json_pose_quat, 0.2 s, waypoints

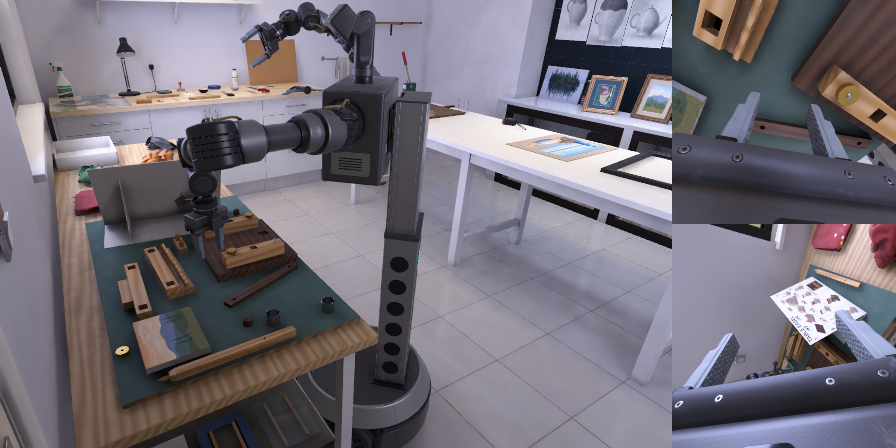R 550 -283 590, 60 62 -50, -1 -63 -78, 110. L 386 424 131, 0 -1 -100, -42 -91 1, 54. Base. Camera -204 1394 736, 21 -88 -43, -97 -24 1
{"right": {"position": [0.550, -0.283, 0.590], "rotation": [0.409, -0.855, 0.140, -0.285], "gripper": 0.110}, "left": {"position": [0.386, 0.424, 0.131], "rotation": [0.003, 0.977, -0.214, 0.002], "gripper": 0.054}, "base": [0.000, 0.000, 0.000]}

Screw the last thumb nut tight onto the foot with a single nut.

{"right": {"position": [0.550, -0.283, 0.591], "rotation": [0.407, -0.855, 0.144, -0.287]}, "left": {"position": [0.396, 0.467, 0.121], "rotation": [0.004, 0.995, 0.098, 0.002]}, "base": [0.000, 0.000, 0.001]}
